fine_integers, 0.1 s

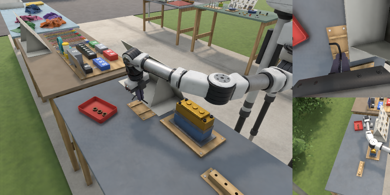R 686 -427 89, -18 -1 -98, -98 -9 18, 5. Base. Camera 1115 219 639, -48 -66 -58, -81 58 0
68593,-42730,8941,22186,-20325,-1878,531,0,0,0

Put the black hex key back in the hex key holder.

68380,-44483,6652,21807,-21432,-1242,0,-2,20,5
